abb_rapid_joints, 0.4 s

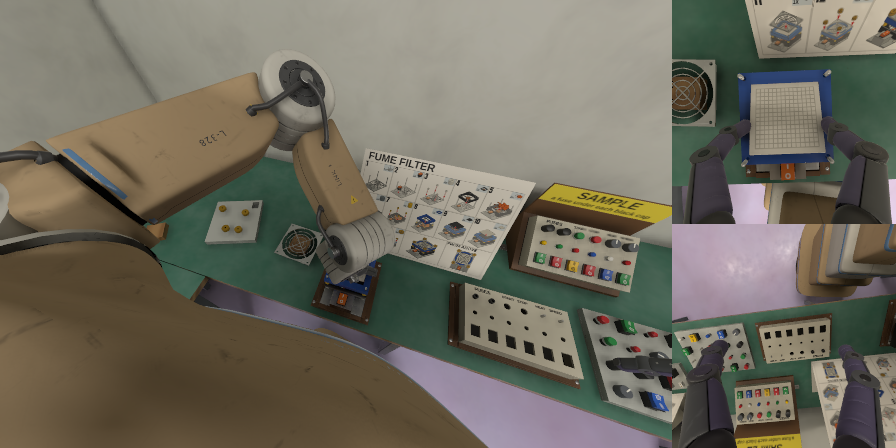R joints 146 60 -129 136 -80 25 69, 271 -365 312, 0 0 -100, 0 100 0, 126, tips 0 -74 146, 0 74 147. L joints 93 -7 -127 116 -70 -31 -46, 317 117 96, 37 6 -93, 17 -99 0, 80, tips 0 51 146, 0 -46 147. Torso joints 592. Base. Head 28 55. Camera 80 32 650, 50 27 -82, 47 -88 0
T_ROB_R: MoveAbsJ [145.9,59.6,-129.0,135.6,-79.5,25.4,69.1], vmax, fine, tool0;
T_ROB_R: g_MoveTo 126.1;
T_ROB_R: Set_thumb [0.0,-74.4,146.1];
T_ROB_R: Set_index [0.0,73.7,146.7];
T_ROB_L: MoveAbsJ [92.6,-6.7,-127.2,116.5,-70.0,-30.8,-46.3], vmax, fine, tool0;
T_ROB_L: g_MoveTo 80.2;
T_ROB_L: Set_thumb [0.0,51.2,146.0];
T_ROB_L: Set_index [0.0,-45.6,146.7];
Set_torso [591.7];
Set_base [0.0,0.0,0.0];
Set_head [28.1,55.0];

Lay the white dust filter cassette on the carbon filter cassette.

T_ROB_R: Set_index [0.0,73.6,146.8];
T_ROB_L: MoveAbsJ [92.6,-6.6,-127.2,116.3,-69.9,-30.8,-46.6], vmax, fine, tool0;
T_ROB_L: g_MoveTo 97.6;
T_ROB_L: Set_thumb [0.0,61.3,145.8];
T_ROB_L: Set_index [0.0,-57.5,146.6];
Set_base [0.2,-0.2,0.0];
